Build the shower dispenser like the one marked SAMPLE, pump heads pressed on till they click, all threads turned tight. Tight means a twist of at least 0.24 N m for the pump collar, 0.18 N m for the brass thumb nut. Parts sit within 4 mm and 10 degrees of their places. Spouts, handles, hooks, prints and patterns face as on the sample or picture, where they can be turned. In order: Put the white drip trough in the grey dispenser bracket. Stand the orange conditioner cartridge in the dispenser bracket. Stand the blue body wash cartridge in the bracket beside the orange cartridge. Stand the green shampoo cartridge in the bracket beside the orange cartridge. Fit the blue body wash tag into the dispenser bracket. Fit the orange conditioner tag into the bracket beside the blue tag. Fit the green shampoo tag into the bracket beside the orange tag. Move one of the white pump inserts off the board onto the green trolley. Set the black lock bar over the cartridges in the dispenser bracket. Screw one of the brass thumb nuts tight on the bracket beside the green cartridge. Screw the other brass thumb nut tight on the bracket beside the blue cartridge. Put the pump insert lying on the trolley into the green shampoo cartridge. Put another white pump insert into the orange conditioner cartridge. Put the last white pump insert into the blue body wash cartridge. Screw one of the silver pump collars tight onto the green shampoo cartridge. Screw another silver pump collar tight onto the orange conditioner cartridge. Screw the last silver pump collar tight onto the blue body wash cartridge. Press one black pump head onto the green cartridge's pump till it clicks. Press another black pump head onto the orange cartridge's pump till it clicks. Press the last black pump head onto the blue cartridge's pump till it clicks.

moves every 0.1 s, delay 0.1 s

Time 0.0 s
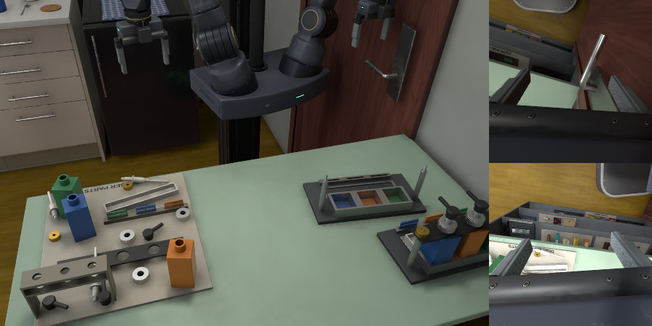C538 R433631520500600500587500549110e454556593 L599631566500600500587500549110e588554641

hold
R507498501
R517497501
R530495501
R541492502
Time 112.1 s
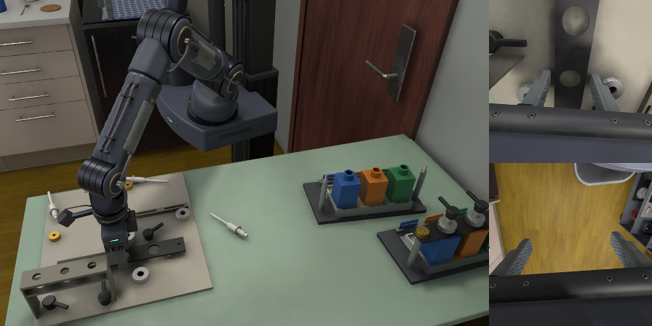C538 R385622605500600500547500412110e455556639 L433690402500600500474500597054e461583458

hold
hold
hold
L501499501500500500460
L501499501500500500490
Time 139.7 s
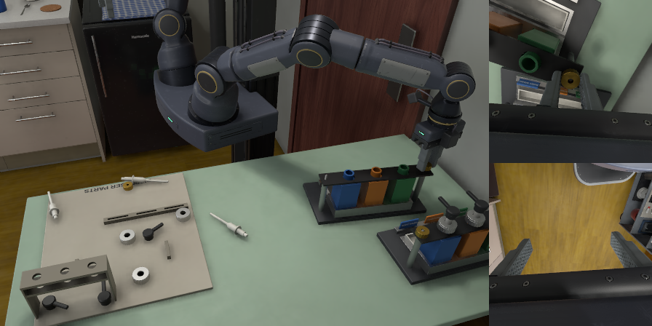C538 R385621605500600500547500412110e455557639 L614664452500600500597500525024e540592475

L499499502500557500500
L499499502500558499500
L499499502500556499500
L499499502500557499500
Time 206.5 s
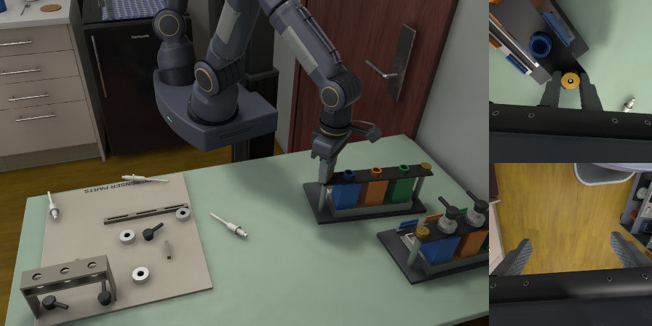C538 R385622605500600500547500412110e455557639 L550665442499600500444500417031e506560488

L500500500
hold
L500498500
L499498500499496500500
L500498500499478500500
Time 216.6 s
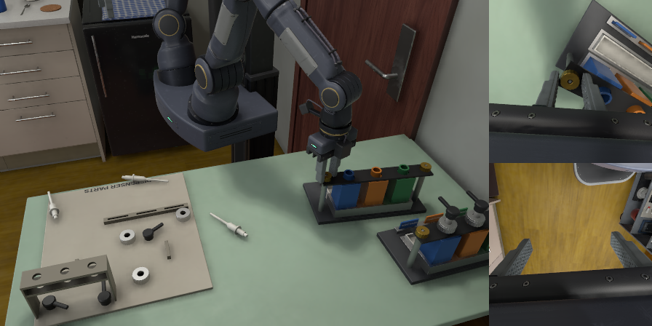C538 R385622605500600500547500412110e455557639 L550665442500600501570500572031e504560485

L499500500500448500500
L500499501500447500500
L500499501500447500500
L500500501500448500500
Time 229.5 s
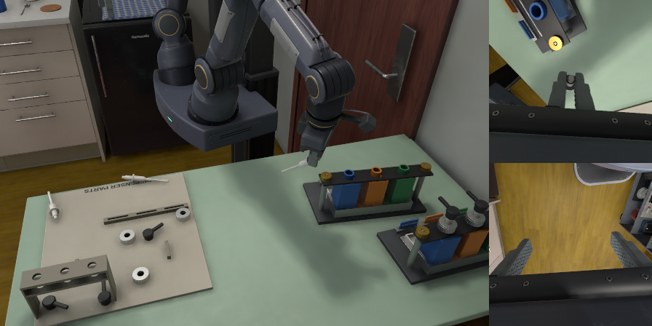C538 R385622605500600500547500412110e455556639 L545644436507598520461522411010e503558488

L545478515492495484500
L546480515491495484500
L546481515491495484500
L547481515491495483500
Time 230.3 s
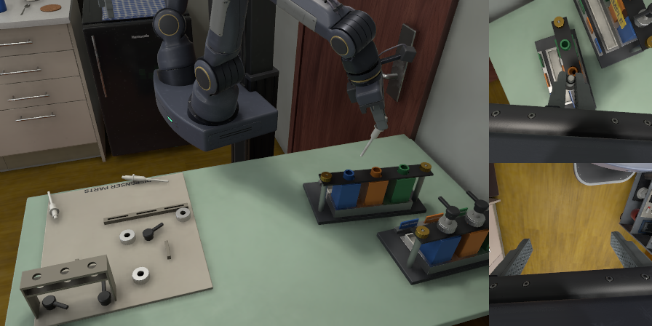C538 R385622605500600500547500412110e455556639 L581629447547588501481511402010e497554496

L543508506491497487500
L530514503494498491500
L518515501
L506510500499500499500
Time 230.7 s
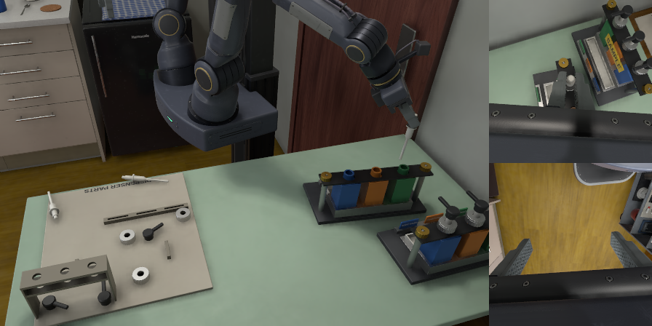C538 R385622605500600500547500412110e455556639 L599631450562578493487501401010e501556492

hold
hold
hold
hold
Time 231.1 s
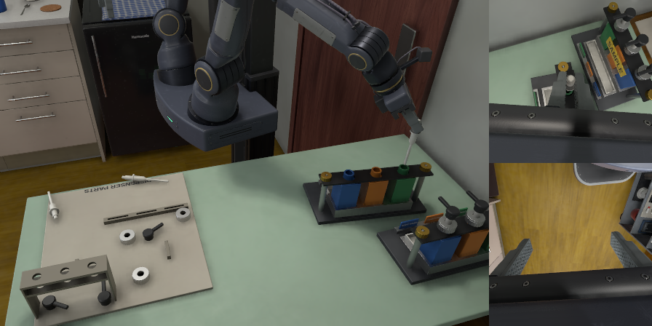C538 R385622605500600500547500412110e455556639 L601634450563578492487500401010e502557491

hold
L499500500
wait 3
L499505500
L499511500
L499517500499499500500
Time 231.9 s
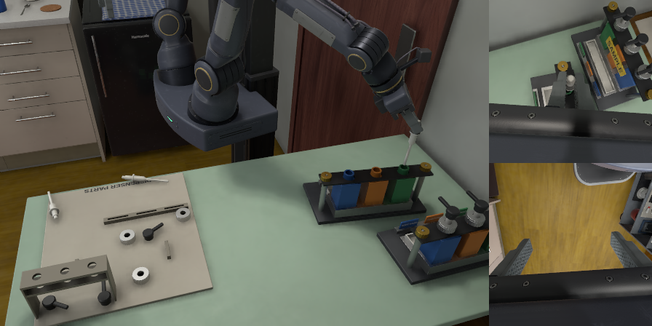C538 R385622605500600500547500412110e455556639 L600636450563578492487500401010e503557490

L499520501
L499523501
L500523501
L500521501
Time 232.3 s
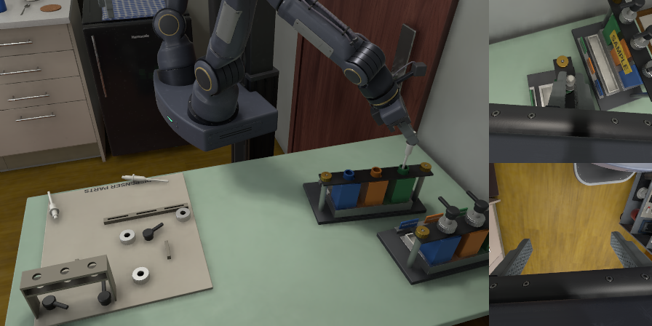C538 R385622605500600500547500412110e455556639 L600645449563577492488499401010e506560487

L499518500
L499515500
L499513501
L500510501
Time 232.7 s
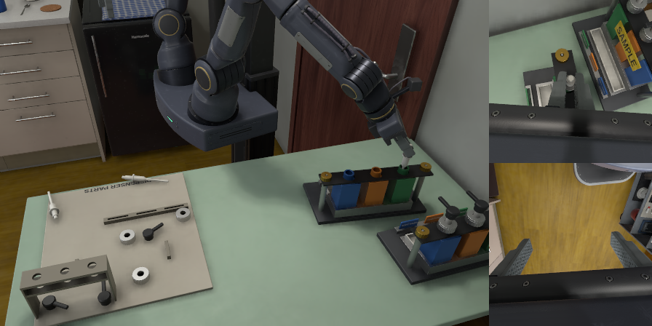C538 R385622605500600500547500412110e455556639 L600652449563578492488499401010e508562485

L500511501
L499511500
L499511500
L499508500
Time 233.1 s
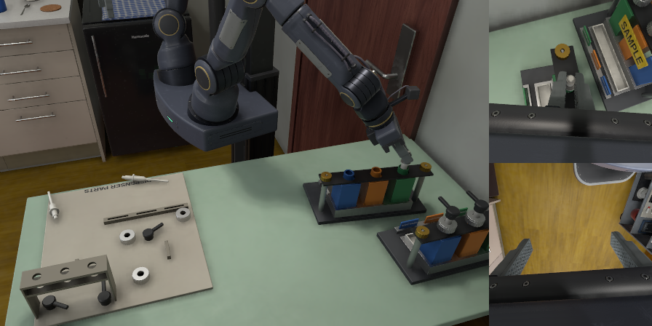C538 R385622605500600500547500412110e455556639 L600657450563577492488499401010e509563483

L499506500
hold
hold
hold
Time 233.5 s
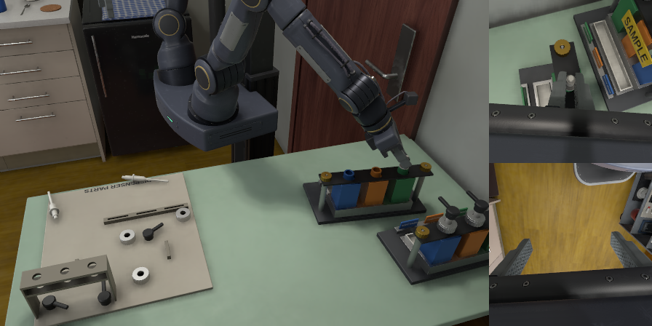C538 R385622605500600500547500412110e455556639 L600659450563577492488500401010e510564481

L499499501500500500511
hold
hold
hold
L500499500
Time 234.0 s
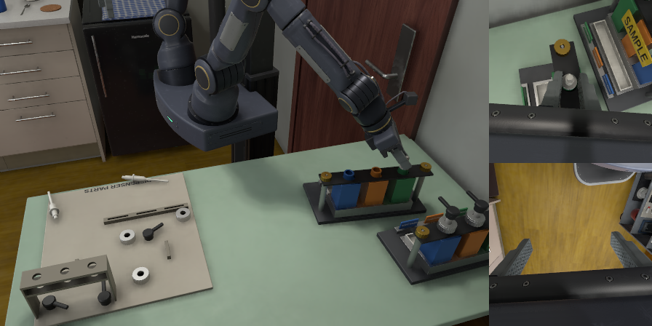C538 R385622605500600500547500412110e455556639 L600659450563577492488500401021e510564481

hold
L500493501
L499482501
L490476500500500499500
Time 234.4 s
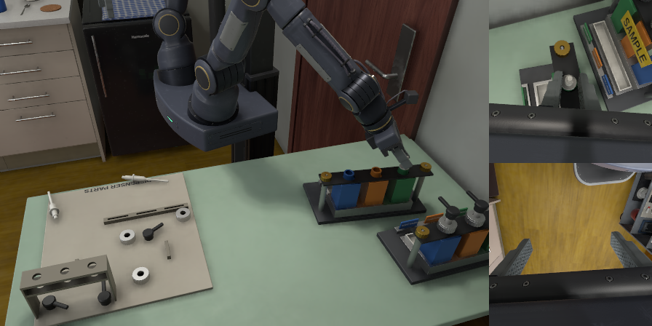C538 R385621605500600500547500412110e455556639 L600656449563577492488500401021e509563483

L472479500
L456487499500500499510
L448496498500499498500
L444504496500499497500
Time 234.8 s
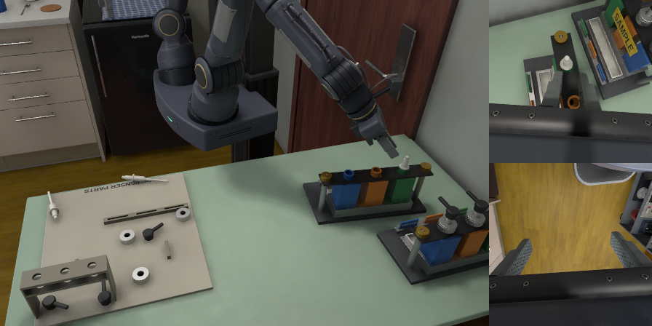C538 R385622605500600500547500412110e455556639 L584650449564576492488500401021e499556491

L443507496
L443508496500499498500
L445508496500498498500
L443509496500499498500
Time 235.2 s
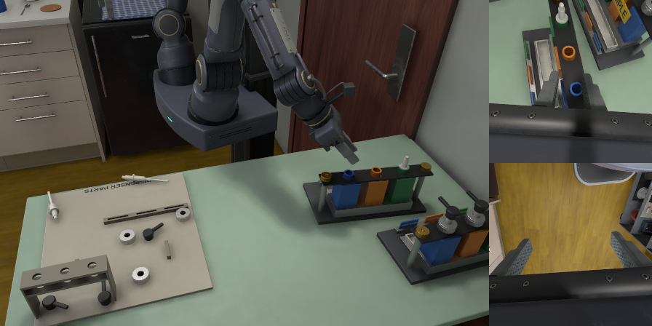C538 R385622605500600500547500412110e455556639 L561654447567574493490500401031e496553498

L444509498500499498500
L444509500500499498500
L445509500500499498500
L445509501500499498500
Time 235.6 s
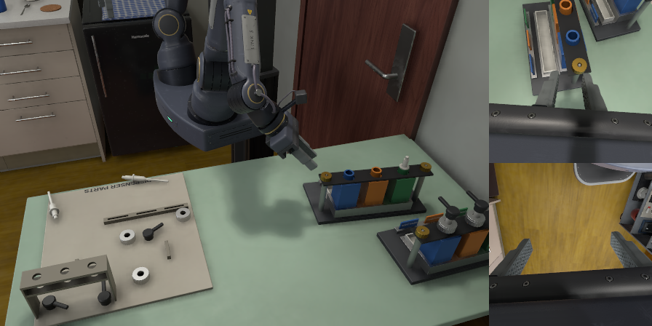C538 R385622605500600500547500412110e455556639 L537657447570571494491500400031e497554498

L444510502500498498500
L443510504500498498500
L445509505500499498500
L444509507500499498500e495514469
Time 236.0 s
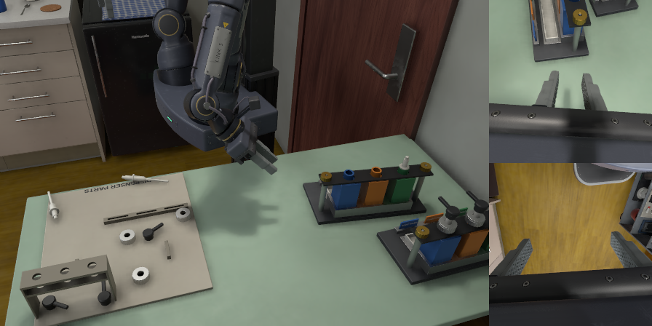C538 R385622605500600500547500412110e455556639 L517660448572569494492500400031e496556492

L444510508
L445510509500499499500
L444509510500499498500
L445509511500498498500
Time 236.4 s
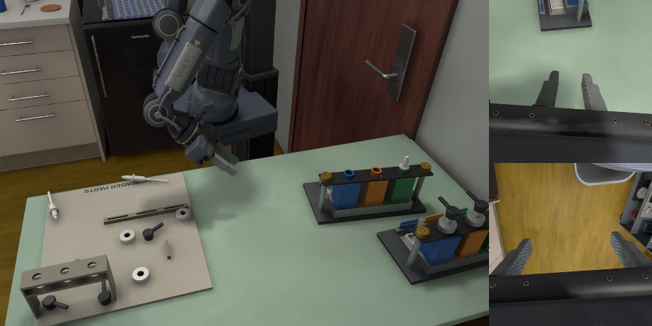C538 R385622605500600500547500412110e455557639 L490665451575566495493500400031e490564474

L446509512500499498500
L446509513500499498500
L446509514500499498500
L446509515500499498500e460528478
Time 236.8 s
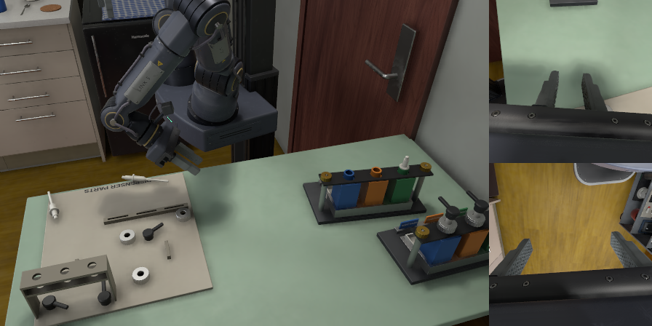C538 R385622605500600500547500412110e455557639 L467668456577564496495500400031e475574463

L446509516500499498500
L448509515500499498500
L447509515500499498500
L447510515500499498500
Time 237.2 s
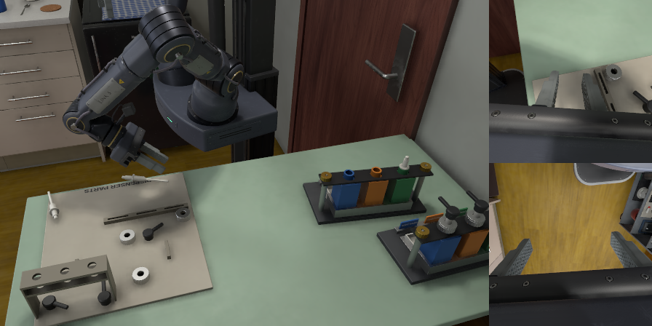C538 R385622605500600500547500412110e455556639 L444672463579561497496500400031e457585458

L447511515500499498500e450524509
L449514514500500498500e448521518
L450518514500500498500e448522523
L459520511500499498500e455522523
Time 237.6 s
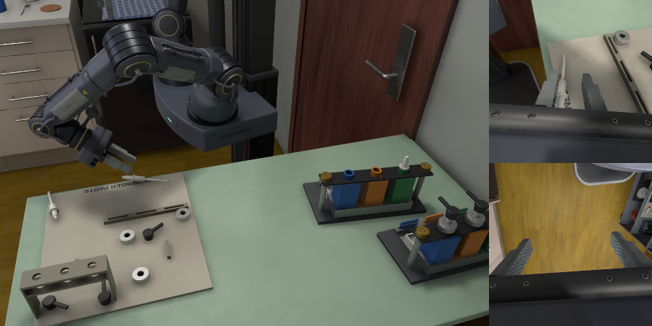C538 R385622605500600500547500412110e455557639 L422678469582558497497500400031e435595464

L470519507e467520518
L483514503
L493507501
hold
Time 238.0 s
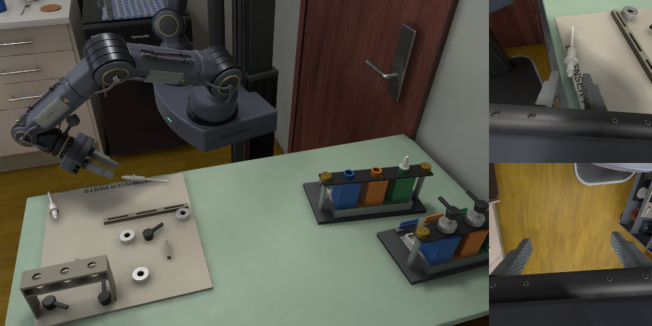C538 R385622605500600500547500412110e455557639 L413684471582557498498500400031e426601469

hold
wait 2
L502499500
L503499500
hold
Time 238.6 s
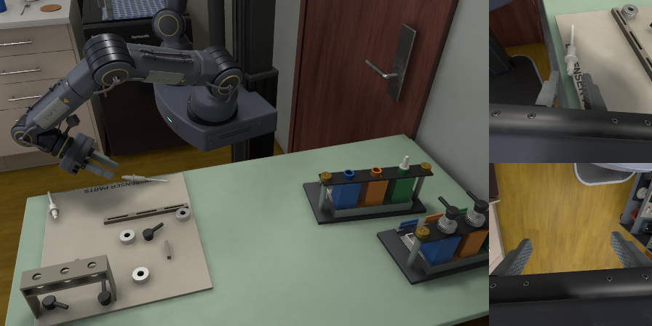C538 R385622605500600500547500412110e455557639 L413684471582557498498500400031e426602469

hold
hold
L507504500
L513508500499500501500
L517511500
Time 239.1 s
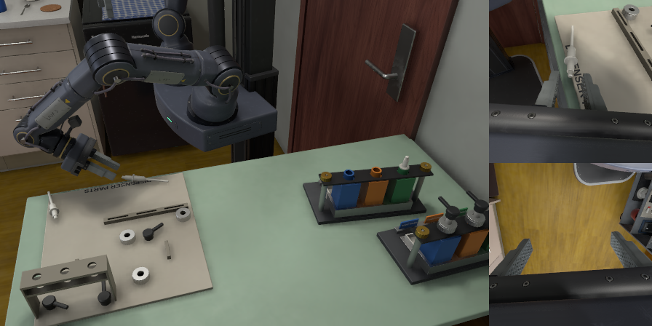C538 R385622605500600500547500412110e455557639 L416686471582557498498500400031e427601468

L518511500
L516509500
L511506500
L506503500
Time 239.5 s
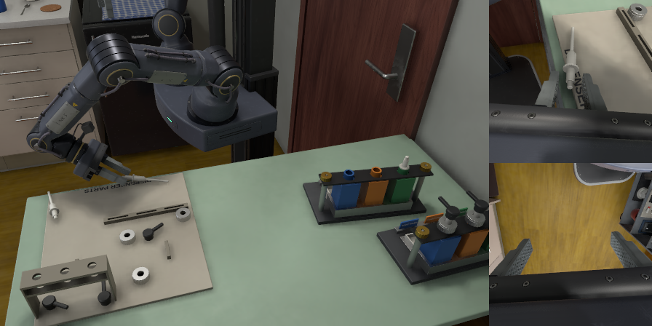C538 R385622605500600500547500412110e455557639 L422690470582558498498499400031e429601466

L503501500
hold
L501500501500500500477
hold
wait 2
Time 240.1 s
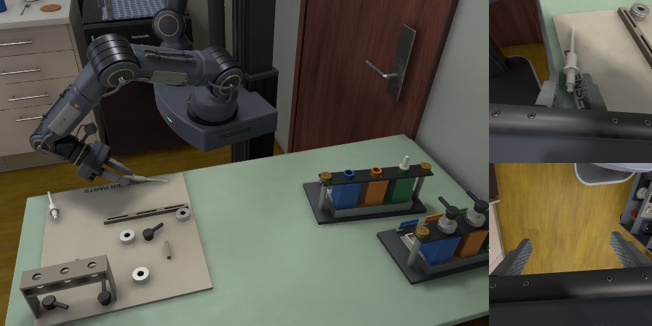C538 R385622605500600500547500412110e455557639 L422691471582558498498499400031e429601466

L501499500
hold
hold
hold
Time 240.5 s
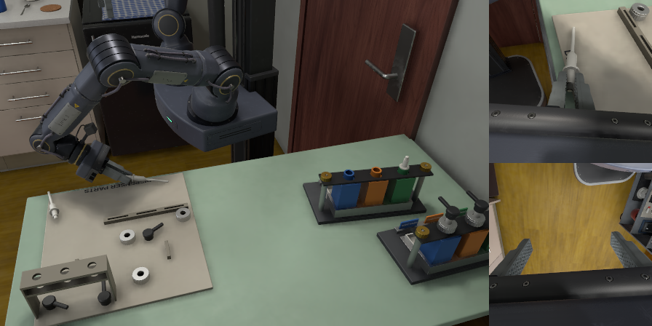C538 R385622605500600500547500412110e455557639 L423690470582558498498499400010e429601466

L501499500500500500497
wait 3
L501492500
L503484499499500500500
L513479494497498501500
